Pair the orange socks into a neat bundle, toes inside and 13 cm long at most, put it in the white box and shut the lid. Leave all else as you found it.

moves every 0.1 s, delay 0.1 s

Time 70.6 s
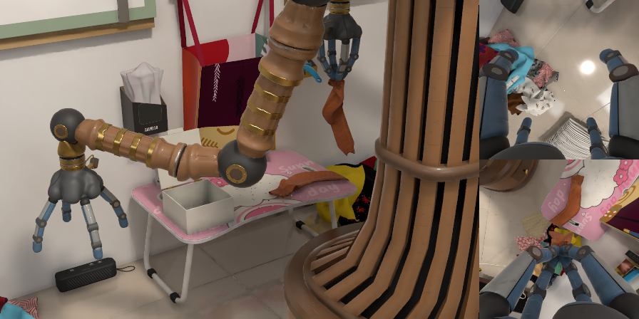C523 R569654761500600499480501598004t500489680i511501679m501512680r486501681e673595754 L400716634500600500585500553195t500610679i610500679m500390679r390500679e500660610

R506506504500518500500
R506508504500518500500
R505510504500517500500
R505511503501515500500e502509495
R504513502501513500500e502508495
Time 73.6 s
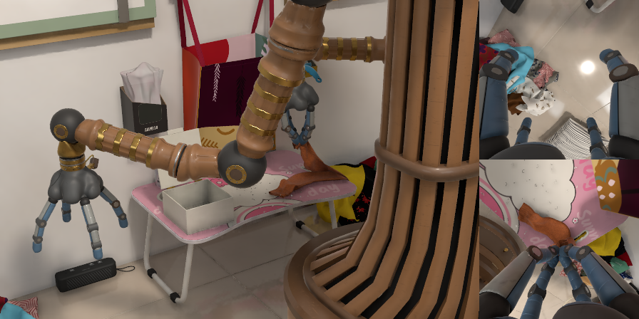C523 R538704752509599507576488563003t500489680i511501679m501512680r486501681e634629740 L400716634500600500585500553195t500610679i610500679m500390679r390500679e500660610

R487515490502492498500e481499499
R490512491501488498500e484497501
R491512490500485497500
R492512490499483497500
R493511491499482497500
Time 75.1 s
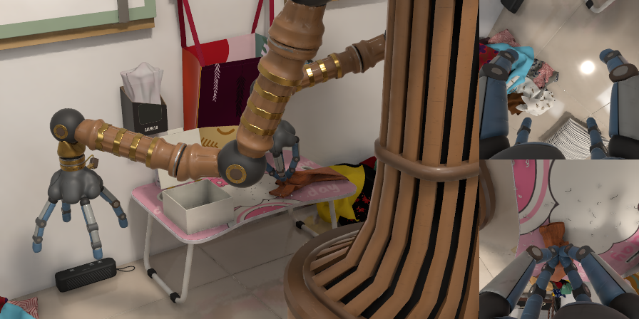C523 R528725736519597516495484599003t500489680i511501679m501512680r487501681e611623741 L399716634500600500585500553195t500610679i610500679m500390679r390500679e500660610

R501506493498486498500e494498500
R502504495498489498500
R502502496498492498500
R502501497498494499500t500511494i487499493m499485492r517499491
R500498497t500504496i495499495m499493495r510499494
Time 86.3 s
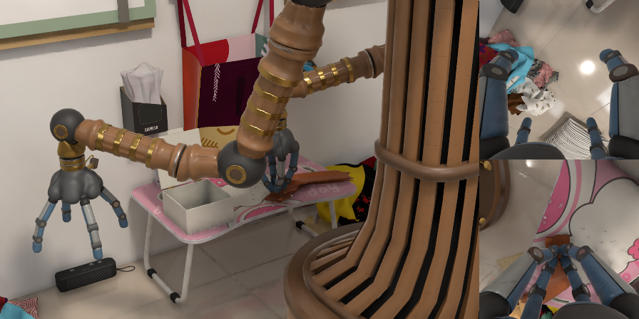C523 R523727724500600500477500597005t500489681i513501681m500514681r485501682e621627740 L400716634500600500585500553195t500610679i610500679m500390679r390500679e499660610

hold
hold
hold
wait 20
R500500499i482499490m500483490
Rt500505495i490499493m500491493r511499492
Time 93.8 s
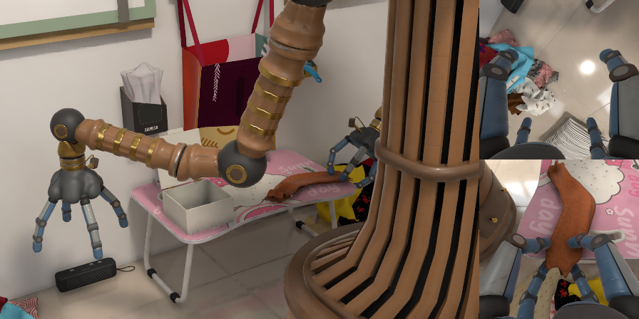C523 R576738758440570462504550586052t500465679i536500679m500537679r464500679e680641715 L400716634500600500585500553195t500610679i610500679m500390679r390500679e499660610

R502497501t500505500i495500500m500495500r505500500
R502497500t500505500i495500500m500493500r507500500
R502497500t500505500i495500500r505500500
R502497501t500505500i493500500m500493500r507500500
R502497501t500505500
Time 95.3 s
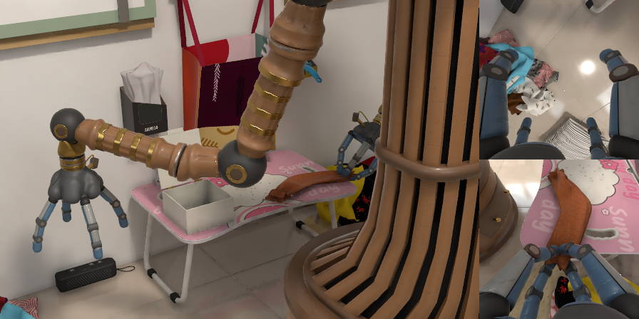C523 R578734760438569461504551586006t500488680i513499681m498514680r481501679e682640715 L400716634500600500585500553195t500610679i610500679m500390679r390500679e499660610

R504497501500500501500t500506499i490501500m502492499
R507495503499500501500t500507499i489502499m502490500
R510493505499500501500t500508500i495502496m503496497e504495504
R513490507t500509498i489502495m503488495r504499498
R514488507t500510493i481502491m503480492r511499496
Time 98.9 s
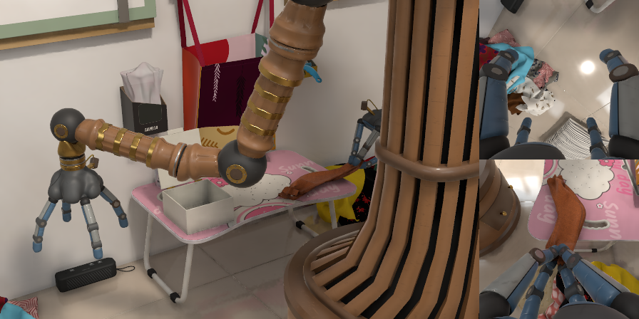C523 R587725764445576466508546588001t500490682i511497684m496510684r483501679e691632717 L400716634500600500585500553195t500610679i610500679m500390679r390500679e499660610

R490483495508501486500
R488485495509501484500
R486486494509501484500
R484488493509501484500
R483490493509502484500
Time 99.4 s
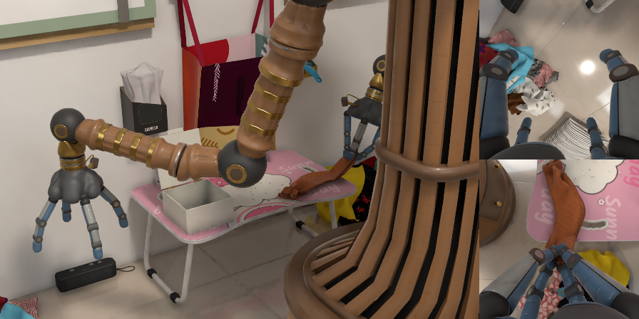C523 R581718762468593480520527594001t500490682i511497684m495510684r483501679e690621729 L400716634500600500585500553195t500610679i610500679m500390679r390500679e499660610

R482491492509502484500
R482492492509502484500
R481495492509502484500e459493527
R481498492509502483500
R481501492509502483500
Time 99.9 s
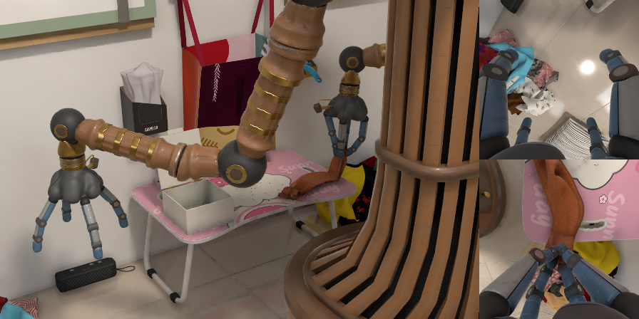C523 R572715758497600498528503596001t500490682i511497684m495510684r483501679e671617743 L400716634500600500585500553195t500610679i610500679m500390679r390500679e499660610

R481504493509503483500
R481506492509502483500
R481508492508502483500
R482509492508502483500e436503504
R482510492508501483500e435503500
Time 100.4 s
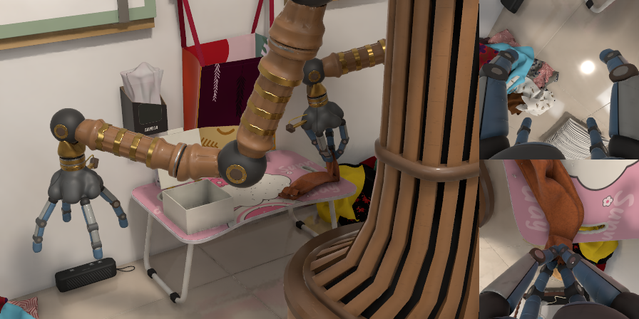C523 R563718754529595514529478593001t500490682i511497684m495510684r484502679e639619748 L400716634500600500585500553195t500610679i610500679m500390679r390500679e500660610

R482511493508501483500e435505493
R484512493507501484500e439507487
R486512494507500486500e445506484
R489510495505500490500
R493507496503500493500t500516491m505475487
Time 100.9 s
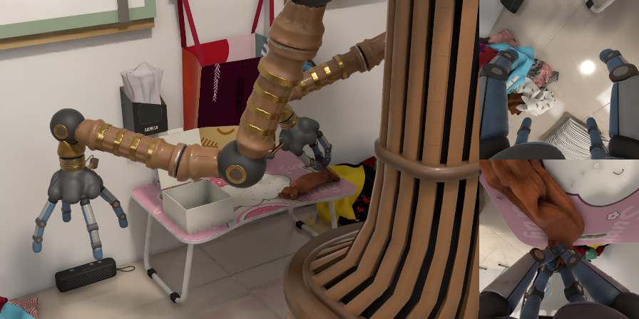C523 R556723752553581525522459588000t500490682i511498684m495510684r484502679e612621742 L399716634500600500585500553195t500610679i610500679m500390679r390500679e500660610

R497504498502500496500t500508494i483502491m505484492r509498494
R499502499502499498500t500494497i501503495m505502496r498498498
R499501500501499499500t500485498i507503494m504509495r491499500
R499501499501500499500t500485498i509504493m504519495r489499501
R496500498t500488500i518504496m504524498
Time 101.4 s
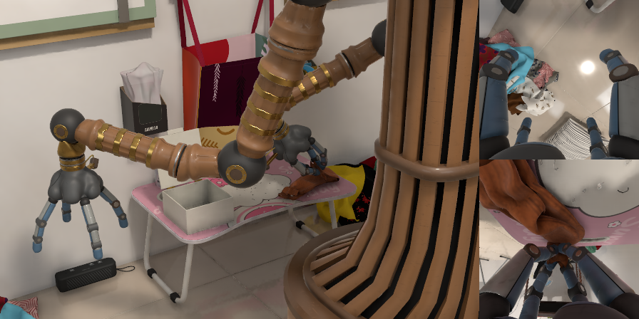C523 R554726750560575528518454587007t500484679i514497681m497511681r481500677e603623738 L400716634500600500585500552195t500610679i610500679m500390679r390500679e500660610

R493500495t500496500i515502499m502516499r496500501
R490500493499499502500i507500501m500504500
R488500492497499505500t500501499i502499501m499499500r501500499
R488499492495499510500t500505498i494499499m499493498r506500497e511498506
R489499492494499514500t500508497i489500496m500489496r511500495
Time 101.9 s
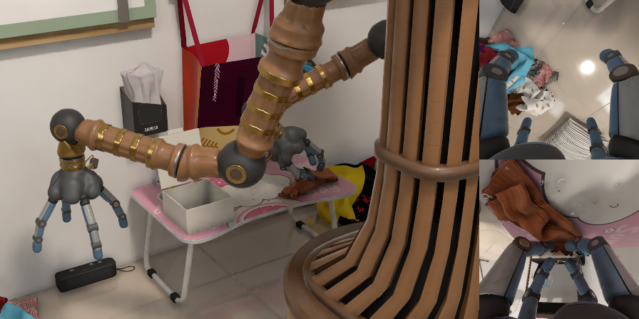C523 R548726747556578526519457588036t500474678i529500678m500529678r474500678e602623738 L399716634500600500585500553195t500610679i610500679m500390679r390500679e500660610

R491499494493499516500t500509496i487500494m500487494r513500494
R493499494493499516500t500504498i494500497m500494497r507500497
R495499496494500513500t500493503i507500504m500507504r491500504
R496498497495500510500t500488504i512500506m500512506r485500506
R495493496496498508500t500488503i512500505m500512505r485500505e516498505
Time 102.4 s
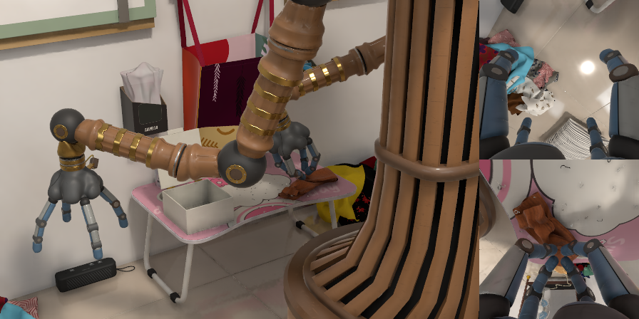C523 R543726744535592518527472592020t500480676i519500674m500520674r483500674e615624741 L400716634500600500585500553195t500610679i610500679m500390679r390500679e500660610

R493487494496496508500i507500502e514495506
R490482491495493509500e516495506
R488481487494491510500m500501500e517496506
R489482485493489509500
R490485485493487508500
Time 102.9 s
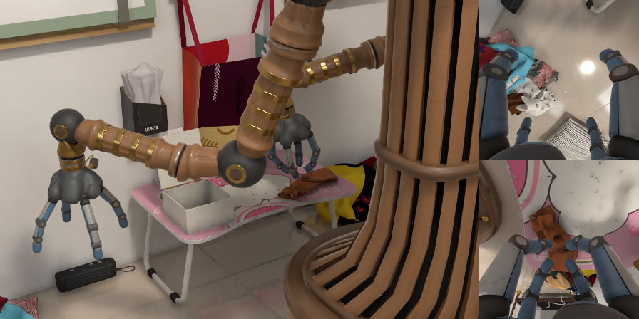C523 R537718738516598510519487597044t500468679i531500679m500531679r468500679e626622745 L400716634500600500585500553195t500610679i610500679m500390679r390500679e499660610

R492488484493486507500
R494490483494486507500
R495492483495485506500
R497494484496485505500e505495504
R499496487497488503500
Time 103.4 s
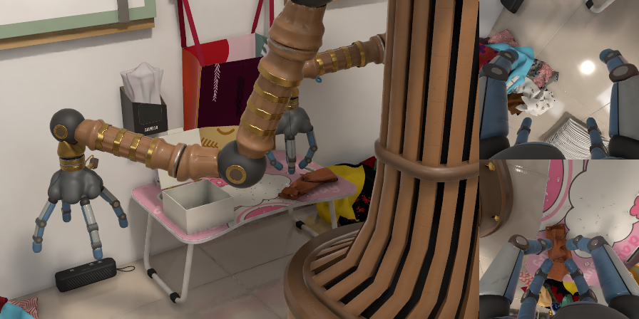C523 R533713730503600503495498600044t500468679i531500679m500531679r468500679e631621746 L400716634500600500585500553195t500610679i610500679m500390679r390500679e499660610

R500498491498492502500
R501499495499496501500
hold
hold
hold
R500500500
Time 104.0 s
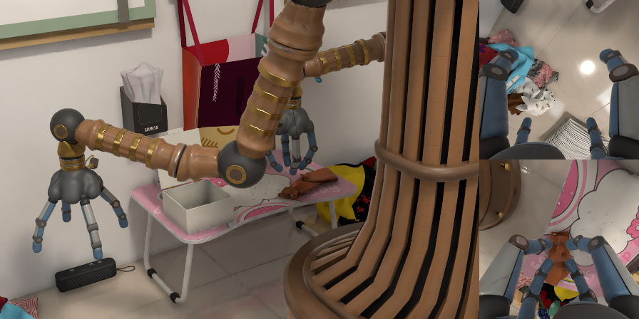C523 R533712725500600500482500598044t500468679i531500679m500531679r468500679e632620747 L399716634500600500585500553195t500610679i610500679m500390679r390500679e499660610

R500506501
R501516501
R502525501
R503530501e497509492
R502528500e496508493
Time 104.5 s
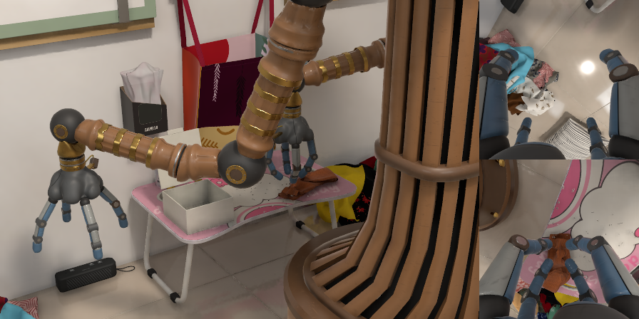C523 R533721726500600499482501598044t500468679i531500679m500531679r468500679e632622745 L400716634500600500585500553195t500610679i610500679m500390679r390500679e499660610

R501523500e496508494
R500519500
R500516500
R501512500
hold
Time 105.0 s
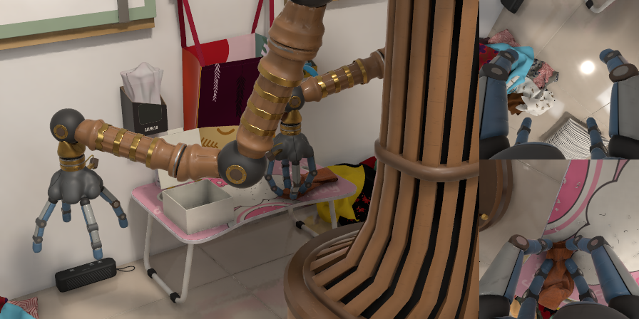C523 R533733726500600500482500598044t500468679i531500679m500531679r469500679e630627741 L400716634500600500585500553195t500610679i610500679m500390679r390500679e500660610

hold
Rm500501500r499500500
Rt500505500i494500500m500495500r505500500
hold
Rt500505500i494500500
Rt500505500i494500500m500495500r505500500
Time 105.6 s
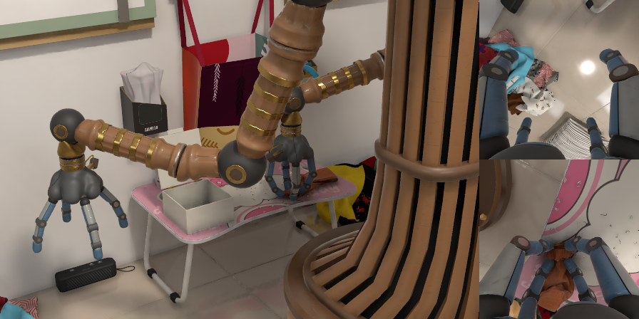C523 R533733726500600500482500598035t500472679i526500679m500527679r473500679e630627741 L400716634500600500585500553195t500610679i610500679m500390679r390500679e499660610

Rt500505500i494500500m500495500r504500500
Rt500505500i494500499m500495500r504500500
Rt500505500i494500499m500495500r504500500
Rt500505500i494500500m500495500r504500500
Rt500505500m500495500r504500500
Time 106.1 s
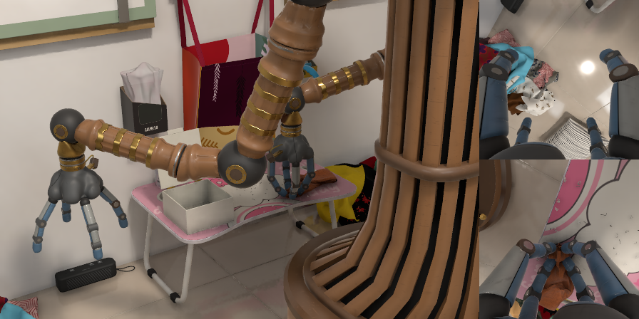C523 R533733726500600500482500598021t500480679i518500679m500521679r479500679e630627741 L399716634500600500585500553195t500610679i610500679m500390679r390500679e499660610

Rt500506500i495500500m500494500r504500501
Rt500506499i494500499m500494499r505500500
Rt500506499i494500499m500494499r505500500
Rt500507499i493500499m500493499r506500499
Rt500502499i497500499m500497499r502500499
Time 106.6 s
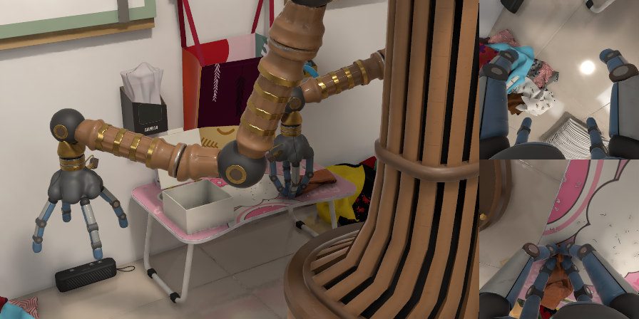C523 R533733726500600500482500598012t500485680i514500680m500517680r483500680e630627741 L400716634500600500585500553195t500610679i610500679m500390679r390500679e499660610

Rt500507496i491500495m500491495r508500496
Rt500510494i486500492m501486492r514500493
Rt500513494i483500491m501483491r516500492
Rt500512494
hold
hold
hold
R501501499
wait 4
R501500499
hold
hold
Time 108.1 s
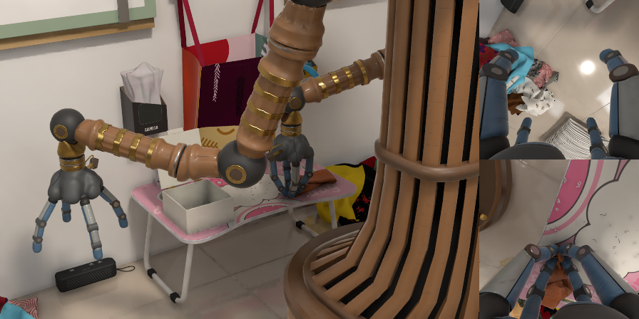C523 R533733726500600500482500598009t500486680i513500680m499516680r484501680e630627741 L400716634500600500585500553195t500610679i610500679m500390679r390500679e499660610

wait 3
R500500500
hold
R503495501499500501500
R506488505498500503500
R509483509497500505500
R512480511496500507500e530492506
R514480513495502509500e536492503
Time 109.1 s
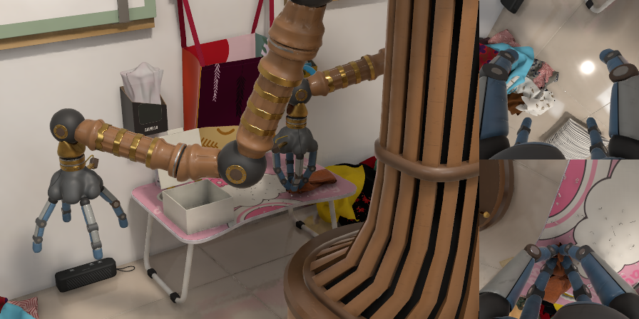C523 R536726730493600496482503598009t500487680i513500680m499515680r484500680e640625744 L400716634500600500585500553195t500610679i610500679m500390679r390500679e499660610

R515481514493505510500
R515483514491509511500
R514486514490511511500
R514491513490511511500
R514496513489511510500
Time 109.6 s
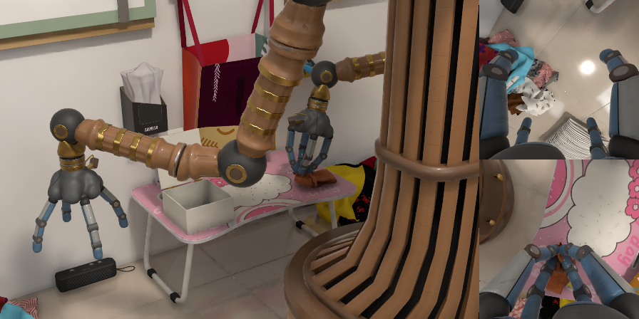C523 R542718736474595484494515599009t500486680i513500681m500515680r485501679e659625740 L400716634500600500585500553195t500610679i610500679m500390679r390500679e499660610

R514499514488510510500
R514500514488510510500e525509481
R514500514488510511500e522510481
R515500514488508511500e518512479
R515502513488506512500e512514478
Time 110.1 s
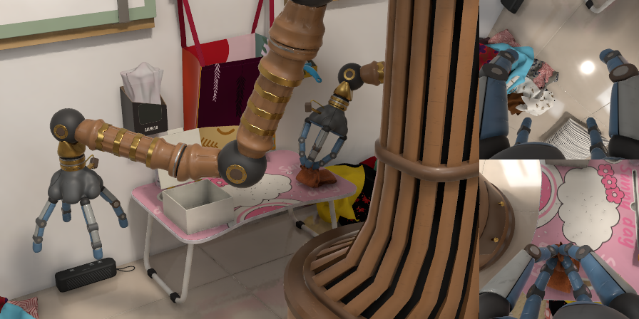C523 R549717744453583471508537593009t500486680i513499681m500515680r485501679e675630730 L400716634500600500585500553195t500610679i610500679m500390679r390500679e499660610

R515504514489503513500e506515479
R514508514491501513500
R514514514492500513500
R512516512493500511500
R508513508495500508500
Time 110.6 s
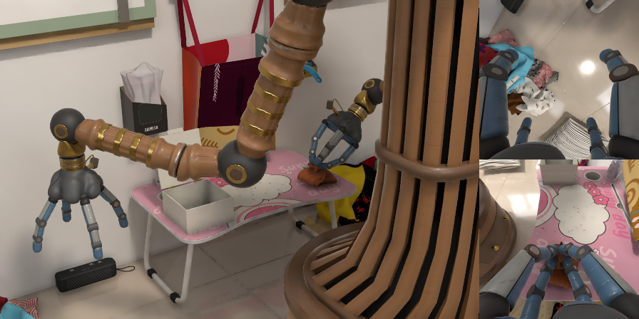C523 R556722752433561458499556583009t500486680i513499681m500515680r485501679e676640718 L400716634500600500585500553195t500610679i610500679m500390679r390500679e499660610

R505508504498500505500
hold
hold
R500500500
hold
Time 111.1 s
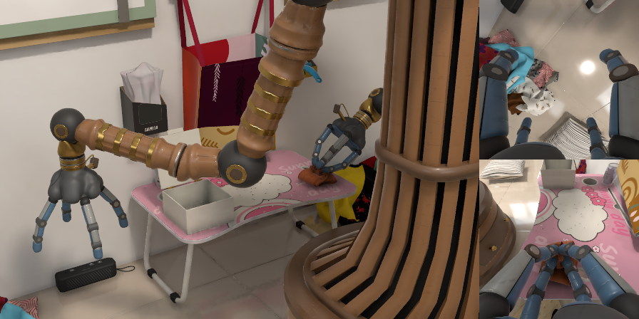C523 R558724753430557457497558581009t500486680i513499681m500515680r485501679e674642716 L400716634500600500585500553195t500610679i610500679m500390679r390500679e499660610

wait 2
R503500501
R505500502
R504498502t500506496i491501494m500491494r508499495
R502496501t500495498i504501497m500503497r497499498
R502497501t500487499i512501498m500511498r489499499
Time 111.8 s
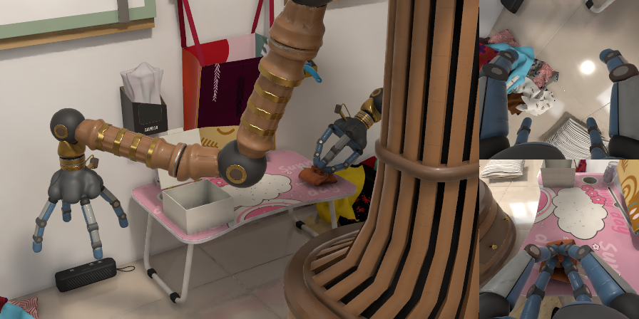C523 R559724754430557457497558582009t500486680i513499681m500515680r485501679e675642716 L400716634500600500585500553195t500610679i610500679m500390679r390500679e499660610

R503498501t500487499i514501499m500512500r488499500
R506499503t500491500m500510501r490500501
R510500506t500497500i505500501m500504501r496500501
R513500507e502495505
R513500507t500497500i504500500m500503500r497500500
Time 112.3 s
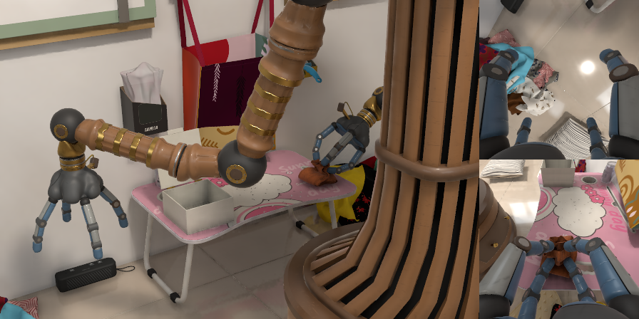C523 R562724756430557457497558582035t500472679i527500679m500527679r473500679e676641717 L400716634500600500585500553195t500610679i610500679m500390679r390500679e499660610

R512500507500500499500t500492500i509500500m500509500r491500500
R511498506501500498500t500487500i514500500m500514500r486500500
R510494505504500494500t500484500i517500500m500517500r483500500
R508491504506500490500t500484500i517500500m500517500r483500500
R505488503507500487500
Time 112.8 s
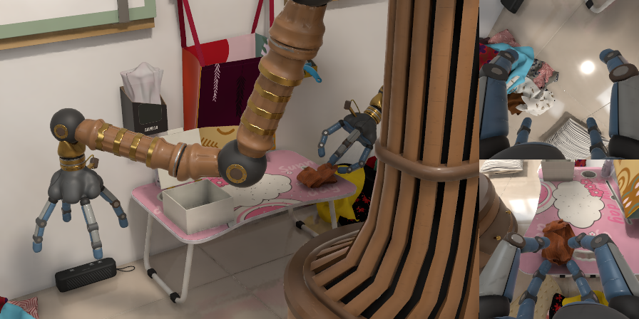C523 R568723760434563459501555584067t500456679i543500679m500543679r457500679e681636719 L400716634500600500585500553195t500610679i610500679m500390679r390500679e499660610

R502487501508499486500
R499486499509499485500e510473523
R498486498509500485500e506472526
R496485497509500485500
R494486496508500486500
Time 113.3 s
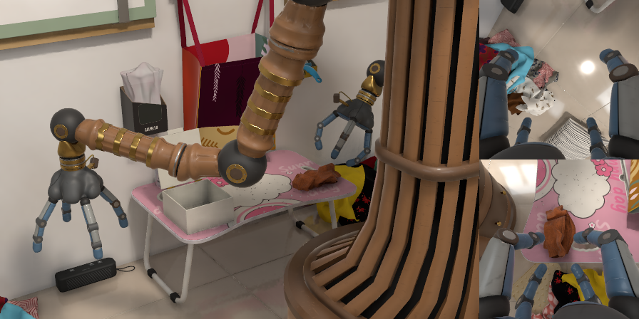C523 R569717760455584471513538591083t500448679i552500679m500552679r448500679e686623731 L400716634500600500585500553195t500610679i610500679m500390679r390500679e499660610

R495489496507500489500
R495492497505500492500
R497495498
hold
hold
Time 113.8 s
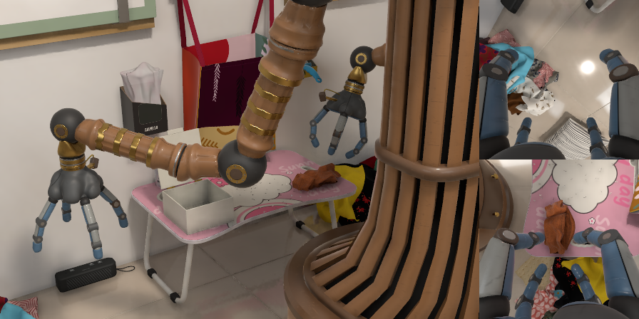C523 R567713759468593480518527595083t500448679i552500679m500552679r448500679e683618737 L400716634500600500585500552195t500610679i610500679m500390679r390500679e499660610

R500499500
hold
hold
R495499496503498497500t500505500i495500500m500495500r505500500
R489499491505496494500t500511500i489500500m500489500r511500500
R483498485507494492500t500512500i488500500m500489500r511500500e476491519
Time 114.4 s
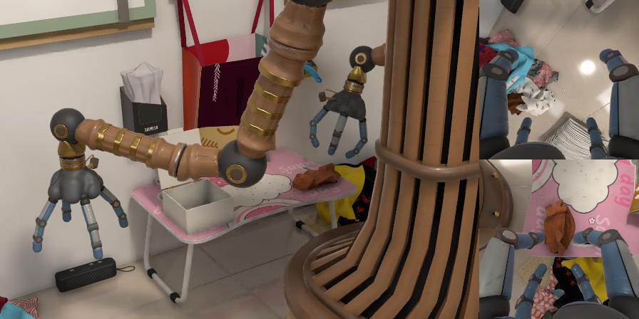C523 R566713758471594482517524596078t500451679i549500679m500549679r451500679e680617739 L400716634500600500585500553195t500610679i610500679m500390679r390500679e499660610

R480498482509493490500t500512500i488500500m500488500r512500500
R478499481509492488500t500510500i489500500m500489500r511500500
R478499481509492488500t500503499i495500499m500495499r505500499
R479499482509492488500t500501500i498500500m500499500r501500500e452492519
R480500482510492488500i499500500m500499500r501500500
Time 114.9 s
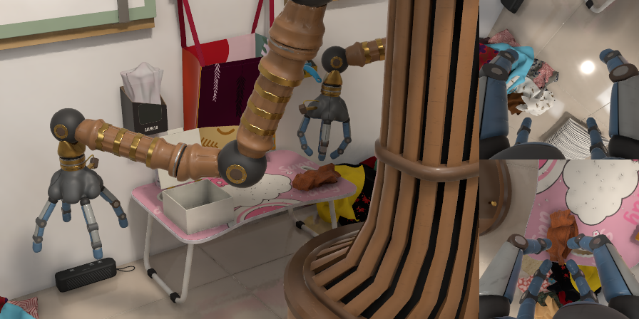C523 R556713749492600495506506600049t500466678i534500678m500534678r466500678e659612750 L400716634500600500585500553195t500610679i610500679m500390679r390500679e500660610

R480501483510492489500t500504499i495500498m500495498r505500498
R481503483511492489500t500501500i498500500m500499500r501500500
R483504483511492489500t500501500i498500500m500499500r501500500
R483506483511492490500t500503499i495500499m500496499r505500499e447499501
R484508485512492490500t500499500i501500500m500501500r499500500e447500497
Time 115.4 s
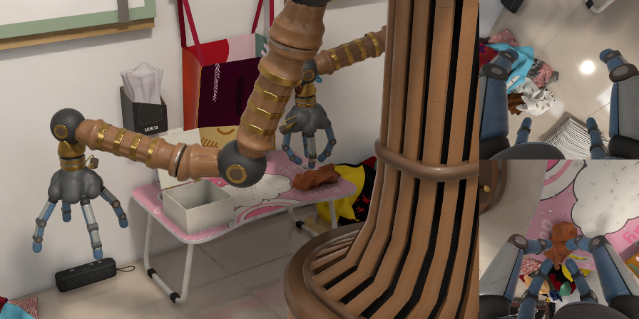C523 R546715740512598515490486599045t500468678i532500678m500533678r467500678e631611752 L400716634500600500585500553195t500610679i610500679m500390679r390500679e500660610

R485510486512493491500t500502499i497500499m500497499r503500499e449503493
R490513489509495493500t500499501i502500501m500501501r498500501
R494514493507497495500t500501500i498500500m500499500r502500500
R498514498504498497500t500504499i494500498m500495498r506500498
R501514500502499498500t500500501i502500501m500501501r499500501
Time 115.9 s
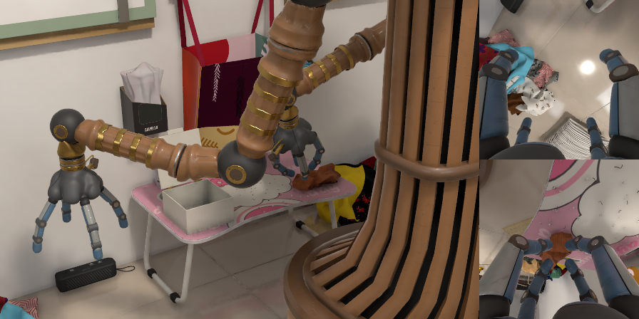C523 R541721735523591534477471593042t500469678i529500678m500531678r470500678e612614747 L399716634500600500585500552195t500610679i610500679m500390679r390500679e500660610

R503514502
R503513503m500503502
R503512504t500499500e499503498
R503511503
R502507502
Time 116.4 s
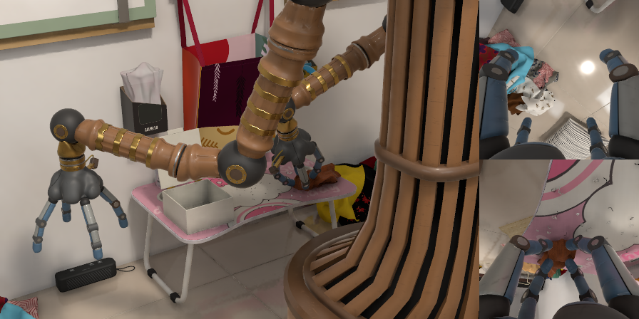C523 R542729737524591535477471593043t500469679i532500679m500532679r469500679e611617746 L400716634500600500585500553195t500610679i610500679m500390679r390500679e500660610

hold
hold
Rt500503500i497500500m500497500r503500500
Rt500505500i495500500m500495500r505500500
Rt500505500i495500500m500495500r505500500
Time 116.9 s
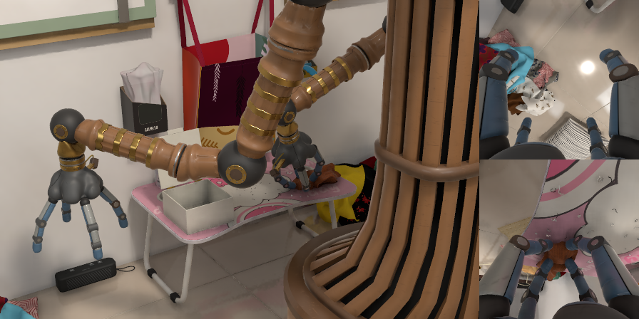C523 R542730737524591535477471593041t500470679i531500679m500530679r470500679e612617745 L399716634500600500585500553195t500610679i610500679m500390679r390500679e500660610

Rt500505500i494500500m500495500r505500500
Rt500505500i494500500m500495500r505500500
Rt500505500i494500500m500494500r505500500
Rt500505500i494500500m500494500r506500500
Rt500505500i494500500m500494500r506500500
